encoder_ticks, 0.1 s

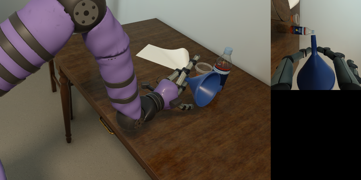R joints 6 49 -3 115 -14 -78 -1, 737 -39 198, 99 10 6, -7 12 99, 12, tips 17 -18 146, 18 10 146, -18 93 135, -18 -91 137. Torso joints 478. Camera 171 -441 657, 51 60 -61, 81 -58 10
2117,2610,2013,3351,1889,1156,2038,12,17,-18,146,18,10,146,-18,93,135,-18,-91,137,478

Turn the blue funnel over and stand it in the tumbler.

2079,2615,1987,3345,1911,1148,1947,0,18,-6,141,18,-3,140,-18,94,135,-18,-91,137,478
